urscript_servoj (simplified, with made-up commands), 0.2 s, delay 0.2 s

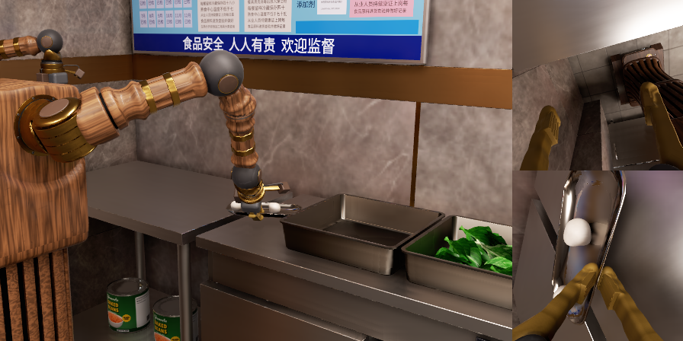R joints 120 35 10 100 -55 16 86, 569 -296 46, 63 33 -70, -62 -33 -71, 1. L joints 131 66 71 115 112 99 -132, 381 322 287, 0 0 -100, 0 -100 0, 100. Torso joints 335. Camera -622 -1225 536, 76 60 -24, 62 -79 0
right: servoj([2.0896, 0.6178, 0.1782, 1.7505, -0.9520, 0.2820, 1.4925])
right: rq_move(251)
left: servoj([2.2901, 1.1475, 1.2321, 2.0081, 1.9503, 1.7351, -2.2986])
left: rq_move(0)
set_torso([0.335])

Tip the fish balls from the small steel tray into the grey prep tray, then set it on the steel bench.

right: servoj([2.2997, 0.6568, 0.1567, 1.8415, -0.9827, 0.1666, 1.5406])
right: rq_move(255)
left: servoj([2.2890, 1.1492, 1.2314, 2.0096, 1.9486, 1.7333, -2.2988])
